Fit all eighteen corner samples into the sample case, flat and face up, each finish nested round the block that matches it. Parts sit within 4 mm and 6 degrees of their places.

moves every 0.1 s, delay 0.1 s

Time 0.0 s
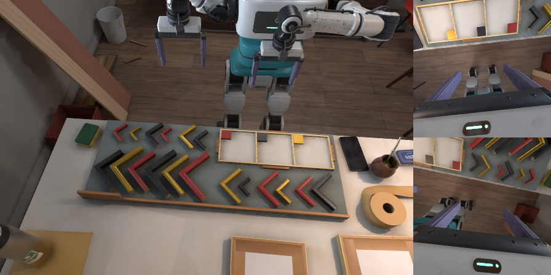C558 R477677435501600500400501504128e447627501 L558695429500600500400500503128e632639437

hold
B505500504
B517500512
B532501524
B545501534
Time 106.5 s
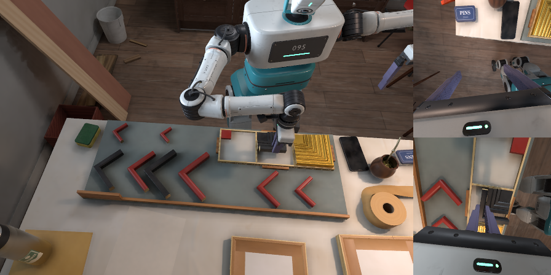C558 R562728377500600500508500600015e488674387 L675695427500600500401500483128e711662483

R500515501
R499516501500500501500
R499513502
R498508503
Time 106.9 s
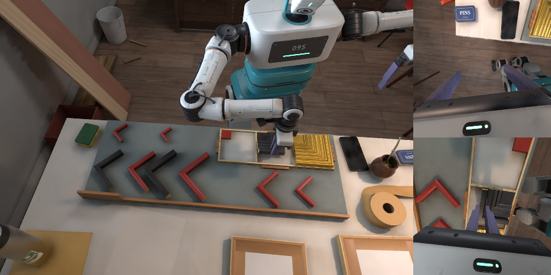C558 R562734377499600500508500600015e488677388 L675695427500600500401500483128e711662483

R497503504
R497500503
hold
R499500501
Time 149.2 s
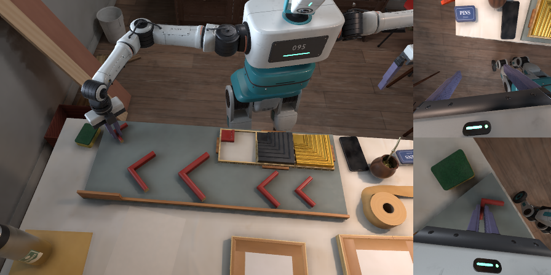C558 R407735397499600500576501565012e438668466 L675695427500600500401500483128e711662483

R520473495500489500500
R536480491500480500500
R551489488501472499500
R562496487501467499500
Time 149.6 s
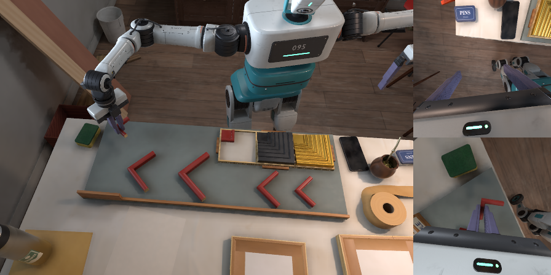C558 R419725394499600499559501581012e438668467 L675695427500600500401500483128e711662483

R568500488501464499500e499503493
R570501490501463499500e499505488
R570500491500462499500
R570501493500462499500
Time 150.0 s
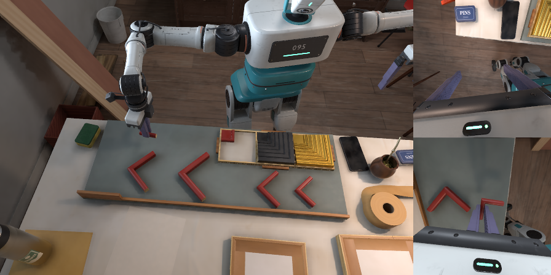C558 R448724390498600500508500600012e438669462 L675696427500600500401500483128e711662483

R571501496501462499500
R570501498501463499500
R569501500501463499500
R568501502501462499500
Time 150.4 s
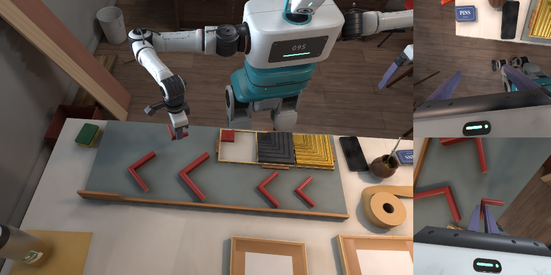C558 R479724388498600499453500588012e439670448 L675695427500600500401500483128e711662483

R567501503501462499500
R566502505501462499500e517502448 Le500500501
R564503506501463499500
R557505506500467499500
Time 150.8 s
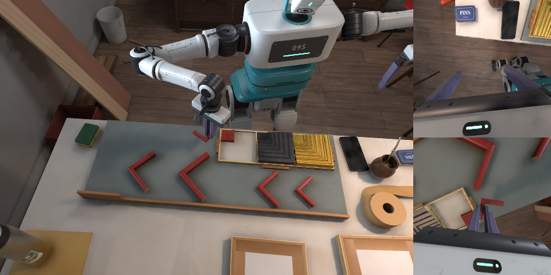C558 R508725390498600500412499547012e447672425 L675695427500600500401500483128e711662483

R549508506500471499500
R535510505500479499500
R521509504501487499500
R509505501500494499500
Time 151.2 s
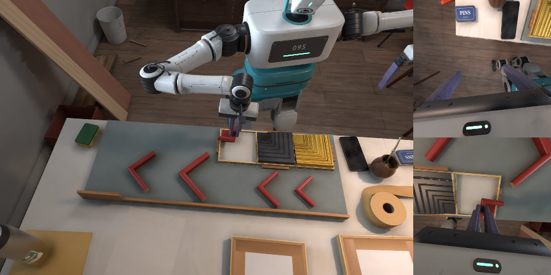C558 R526728393499600500401499511012e456674411 L675695427500600500401500483128e711662483

R503502500
hold
hold
hold
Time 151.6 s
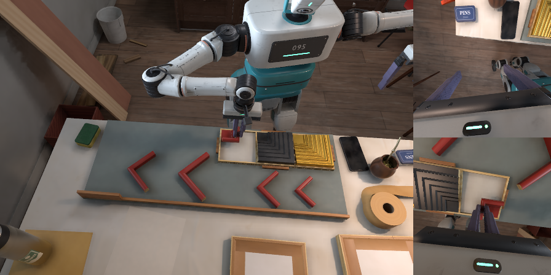C558 R528729393499600499400499508012e456674410 L675695427500600500401500483128e711662483

R500508500
R500516501501500499500
R499516501
R499512502
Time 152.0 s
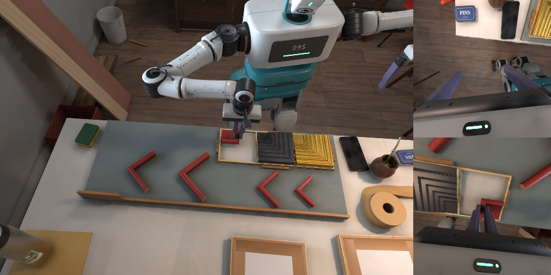C558 R528734393500600500400500508012e455676411 L675695427500600500401500483128e711662483

R498506503
R497502504
R497501503
R498501502500500500500
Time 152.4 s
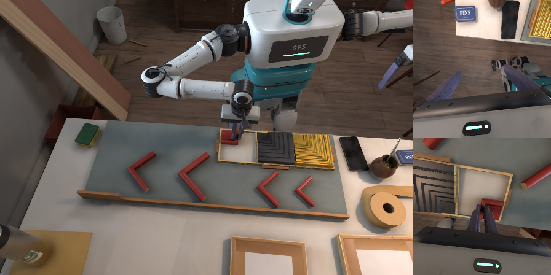C558 R527736394501600500400501508012e454676413 L675695427500600500401500483128e711662483

hold
hold
R499501502501500501513
hold
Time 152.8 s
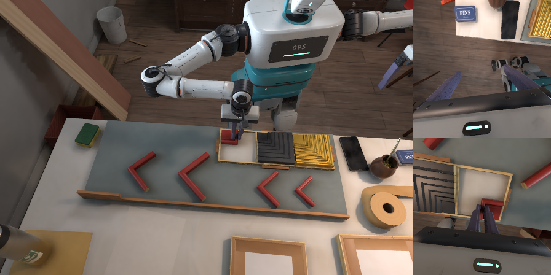C558 R527736394501600499400501508012e454676413 L675695427500600500401500483128e711662483

hold
hold
hold
R499501500
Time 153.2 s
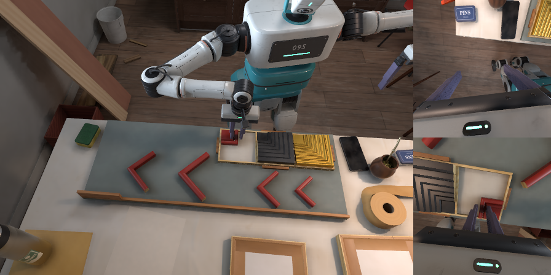C558 R527736395500600500400500508025e454676413 L675695427500600500401500483128e711662483

hold
hold
R499492500500500500504
R500484499500501500500
R506480493500507500500
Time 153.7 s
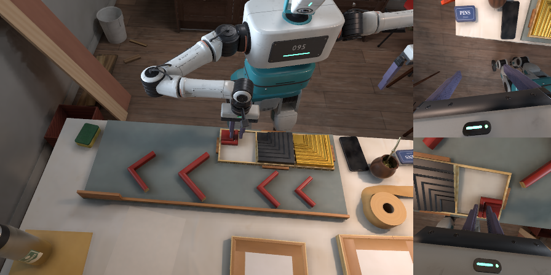C558 R527732395500600500400500508028e454675412 L675695427500600500401500483128e711662483

R513480486500515500500
R523485476500526500500e522491474
R531492467500536500500
R537497461500544500500
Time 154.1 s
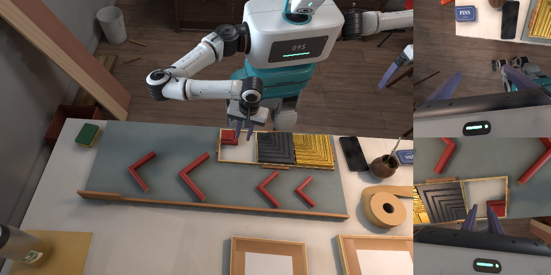C558 R536726385500600500410500545029e464672402 L675695427500600500401500483128e711662483

R541499458499548500500
R542500456499549500500
R542501455499550499500
R542500455499550499500
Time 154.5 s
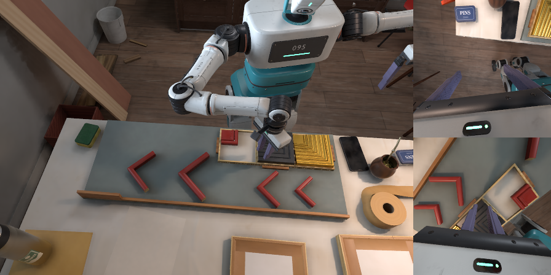C558 R554726366499600501465499593029e485672389 L675695427500600500401500483128e711662483

R542500455498550500500
R542501456498549500500
R541503456498549499500
R538506459498545499500
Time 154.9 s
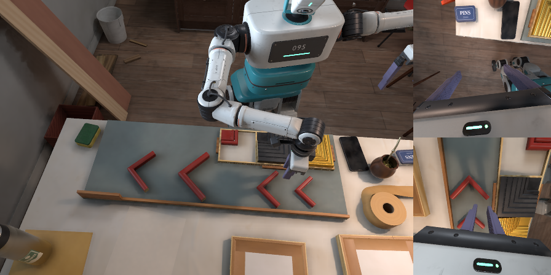C558 R573726347499600501538499592029e508670383 L675695427500600500401500483128e711662483

R533509465498539499500
R524510474498528500500
R514510483499517500500
R507506491499508499500
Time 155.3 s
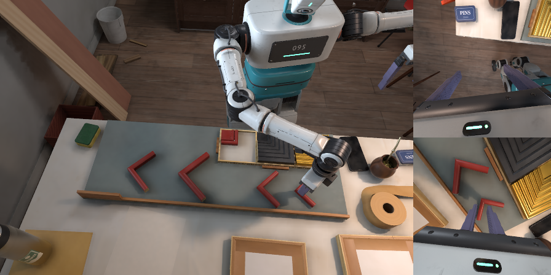C558 R584730336499600502574499567029e527670383 L675695427500600500401500483128e711662483

hold
hold
R499501500499500500500
hold
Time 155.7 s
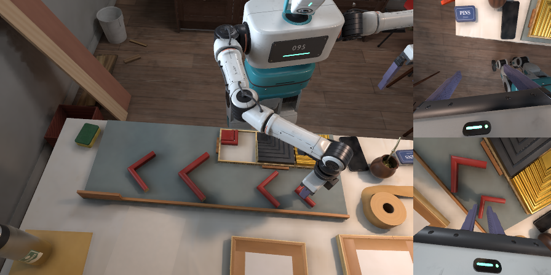C558 R584731335500600500576500565029e527671383 L675695427500600500401500483128e711662483

R500500500
hold
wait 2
R501512500
R501522499
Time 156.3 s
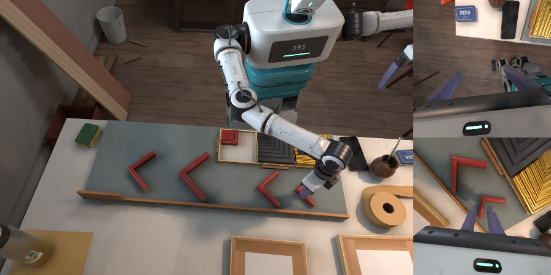C558 R584731335500600500576500565029e527671383 L675695427500600500401500483128e711662483

R500519500
R500510500
hold
hold
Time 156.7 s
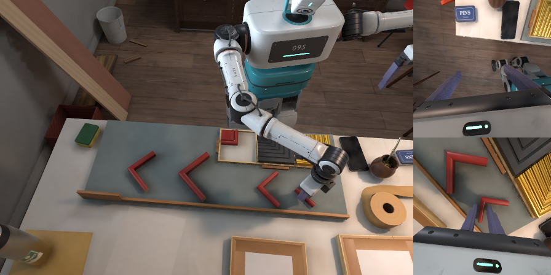C558 R584738335500600500576500565029e527674383 L675695427500600500401500483128e711662483

hold
R500500500
R500500500500500500482
hold
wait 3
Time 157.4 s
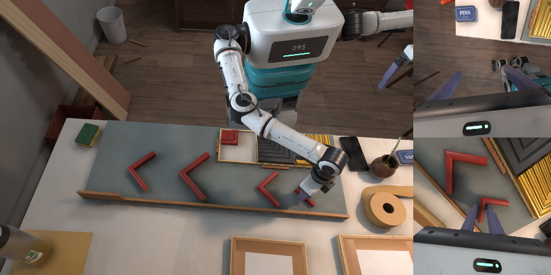C558 R584738335500600500576500565016e527674383 L675695427500600500401500483128e711662483

hold
hold
R500500500500500500495
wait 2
R500488500
R499476501500499500500
R495470506500493500500
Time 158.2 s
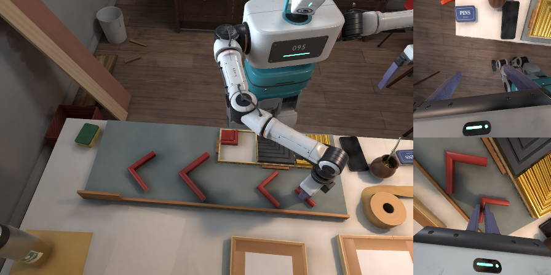C558 R584734335500600500576500565014e527672383 L675695426500600500401500483128e711662483

R488472512500485500500
R479480521500474500500
R471488530501464500500
R465495536501456500500
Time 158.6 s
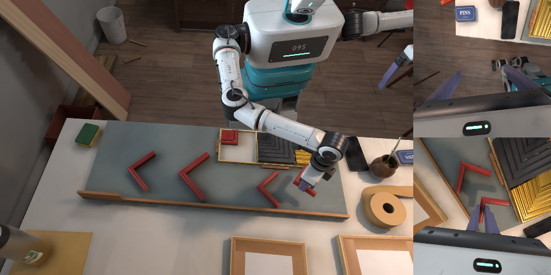C558 R578724342500600499553501585014e512668383 L675695427500600500401500483128e711662483

R462499540501452501500
R461501541502451501500
R461501541502450501500
R461501541502450501500
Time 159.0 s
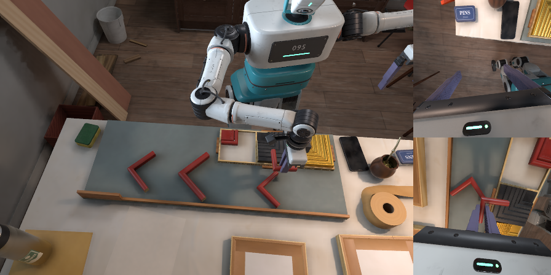C558 R561723359501600499483501599014e489671387 L675695427500600500401500483128e711662483

R461501541501450501500
R461502541501450501500
R462503540501451501500e460501525
R465506537502455501500
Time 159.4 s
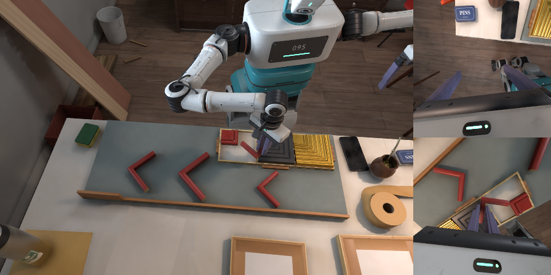C558 R544724377501600498420502560014e470672397 L675695427500600500401500483128e711662483

R470509532502461501500
R478511524501472501500
R487510514501482501500
R494506507501491501500
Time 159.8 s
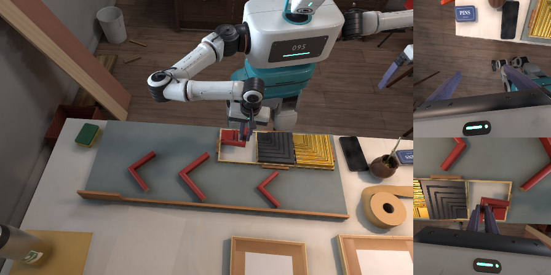C558 R532727389501600499401501512014e459674406 L675695427500600500401500483128e711662483

hold
hold
hold
hold
R500508500
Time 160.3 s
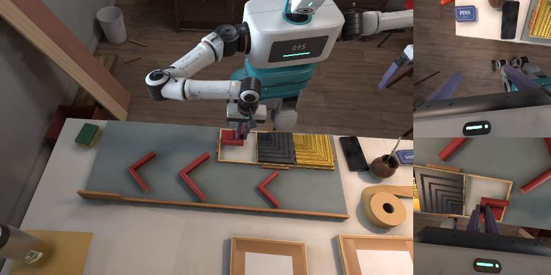C558 R531728390500600500400500507014e459674407 L675695427500600500401500483128e711662483

R500516500
R499517500
R499512501
R498506503
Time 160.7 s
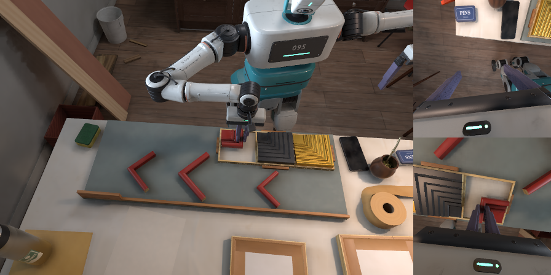C558 R531734390500600500400500508014e459677408 L675695427500600500401500483128e711662483

R496502504
R497500503
hold
hold
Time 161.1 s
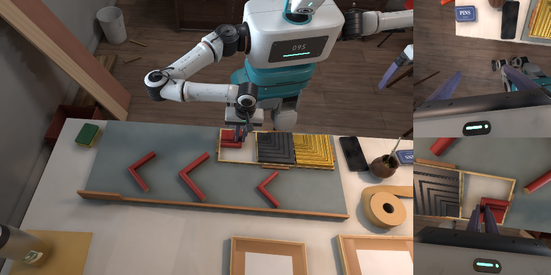C558 R530735391500600500400500507014e457677409 L675695427500600500401500483128e711662483

R499500501500501500513
hold
hold
hold
R500500500
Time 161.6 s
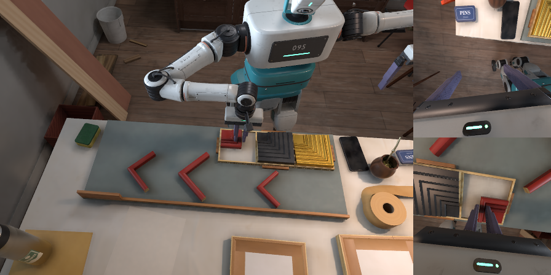C558 R530735392500600500400501508027e457677409 L675695427500600500401500483128e711662483

hold
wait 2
R500492500500500500503
R500484499500501500500
R502481494500507500500
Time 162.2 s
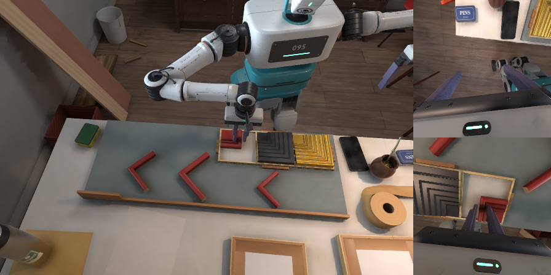C558 R530733391500600500400500508027e457676409 L675695427500600500401500483128e711662483

R505482488500515500500
R509486478500526500500e513492486
R512492470501536500500e517495483
R514497464500544500500e520496481
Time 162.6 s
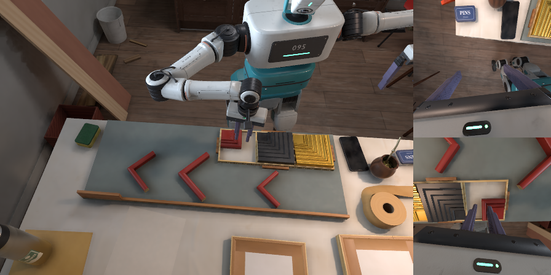C558 R533726384500600500407500538030e463673403 L675695427500600500401500483128e711661483

R515500461500548500500
R515500459499549500500
R515500459499549500500
R516500460499549499500
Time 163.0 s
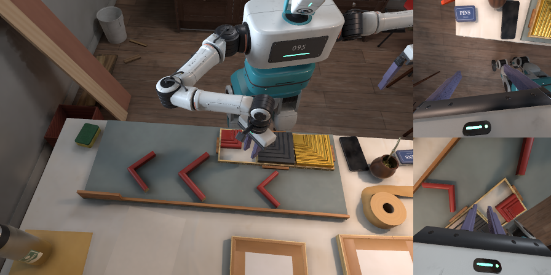C558 R539726367499600501456499590030e473672395 L675695427500600500401500483128e711662483

R516500459499550500500
R516501459499550500500
R515503460498549500500
R514506463498544500500
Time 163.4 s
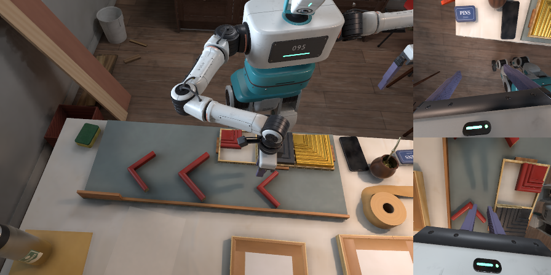C558 R546726349500600502530499595030e486672388 L675695427500600500401500483128e711662483

R512508467498538500500
R509510476499528500500
R505509485499518500500
R502506493498508500500
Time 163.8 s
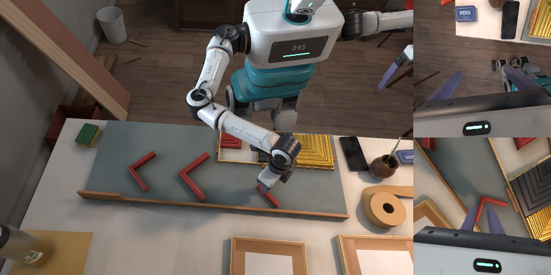C558 R551729337500600501573499568030e496673385 L675695427500600500401500483128e711662483

hold
hold
R500500500500500499500
hold
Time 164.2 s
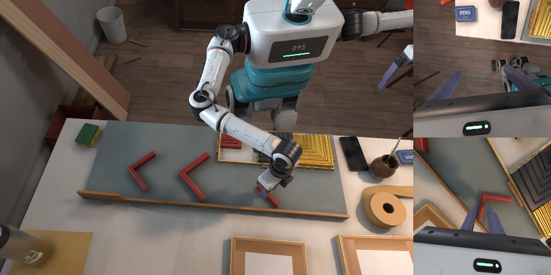C558 R551730336500600500576500565030e495673385 L675695427500600500401500483128e711662483

R500500500500500500500
hold
hold
R500511500
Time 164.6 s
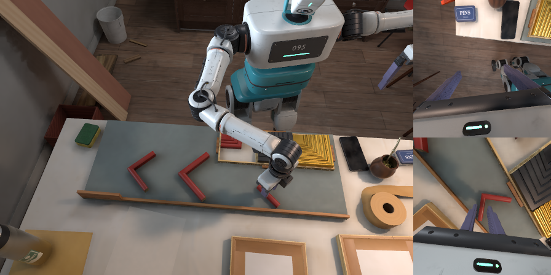C558 R551730336500600500576500565030e495673385 L675695427500600500401500483128e711662483

R500520500
R500518500
R500509500
R500504500
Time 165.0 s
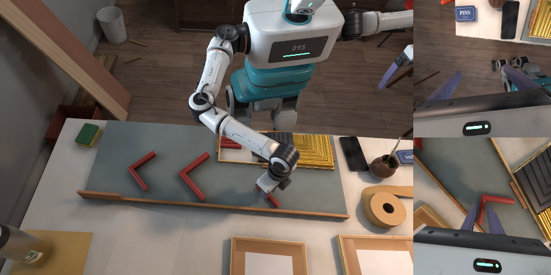C558 R551737336500600500576500565030e495676385 L675695427500600500401500483128e711662483

hold
hold
R500500500
R500500500500500500482
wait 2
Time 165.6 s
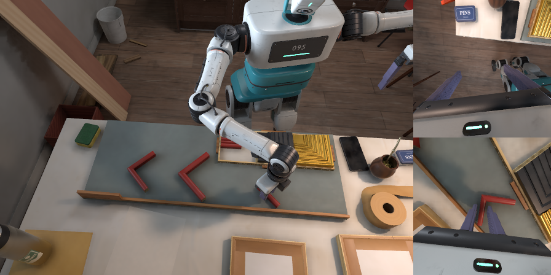C558 R551738336500600500576500565030e495676385 L675695427500600500401500483128e711662483

hold
hold
hold
R500488500500500500495
R500476501500499500500
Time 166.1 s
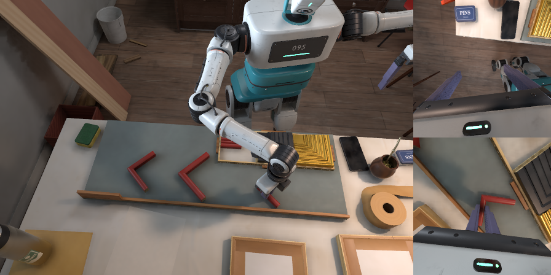C558 R551737336500600500576500565015e495676385 L675695427500600500401500483128e711662483

R499470506500493500500
R496472511500485500500
R493479520500474500500
R491488528501464500500
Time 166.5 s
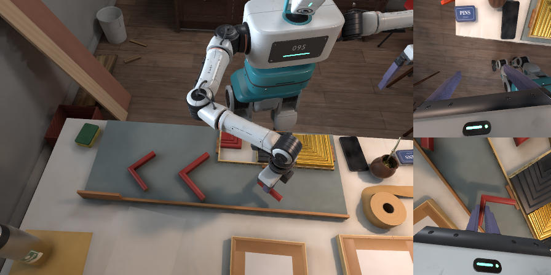C558 R550725340500600499564500577015e491671387 L675695427500600500401500483128e711662483

R489496533501457501500
R489499536501452501500
R489500538501451500500e475500512
R488501538501451500500e475500513
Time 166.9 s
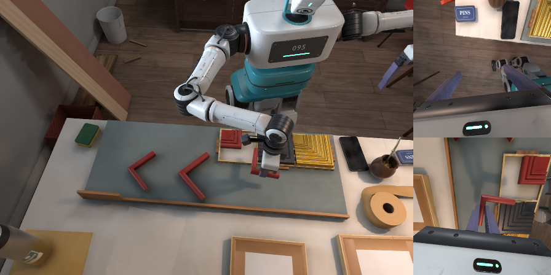C558 R546723354500600499502501600015e480671391 L675695427500600500401500483128e711662483

R488501538501450501500e477502513
R488501538502450501500e481503512
R489501537502451501500e480502513
R489502537501451501500
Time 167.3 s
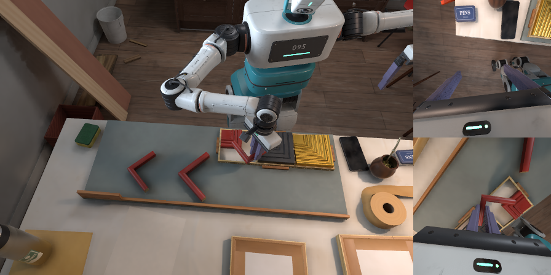C558 R540723371500600499432501574015e470672397 L675696427500600500401500483128e711662483

R489506534501455501500
R490509529501461500500
R494510521501472500500
R497509514501483500500
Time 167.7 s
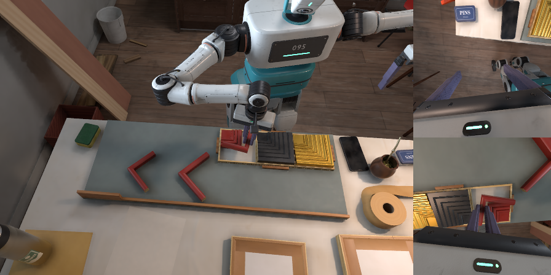C558 R536726385500600499402500519015e464674402 L675695427500600500401500483128e711662483

R498506507501492501500
hold
hold
hold
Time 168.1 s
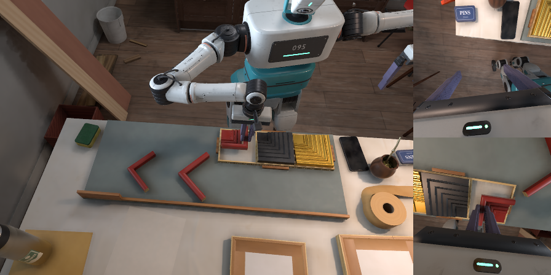C558 R535728387499600500400499508015e463674403 L675695427500600500401500483128e711662483

hold
R500508499500500499500
R500515500
R499516501
R499513501
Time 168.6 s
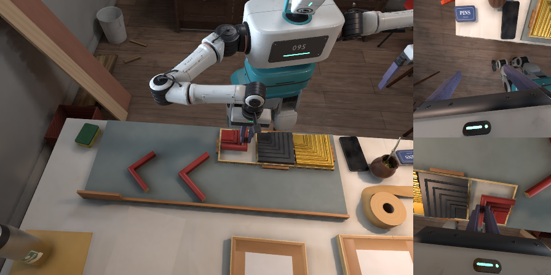C558 R535732387500600500400500508015e462677404 L675695427500600500401500483128e711662483

R498508503
R497502504
hold
R499500501
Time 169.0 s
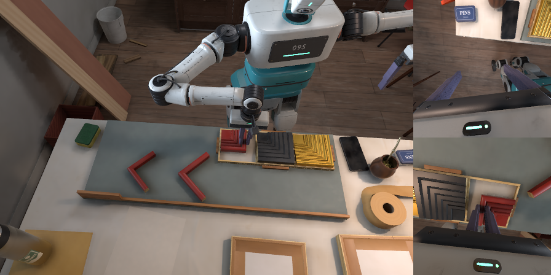C558 R534735389500600500400500508015e461677405 L675695427500600500401500483128e711662483

hold
hold
R499500501500500500513
hold
hold
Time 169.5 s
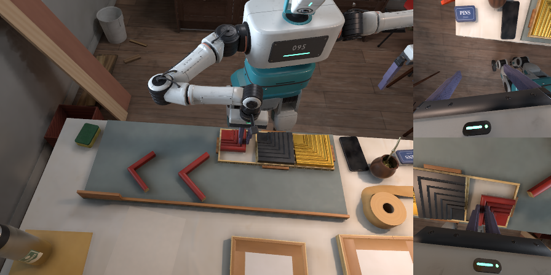C558 R534735389501600500400501508015e461677405 L675695427500600500401500483128e711662483

hold
hold
R500500500
hold
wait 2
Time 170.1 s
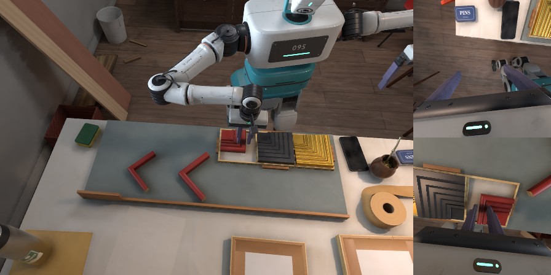C558 R534735389500600500400500508028e461677405 L675695427500600500401500483128e711662483

R500493500500500500504
R499485499500501500500
R491481496500506500500
R481482493500512500500
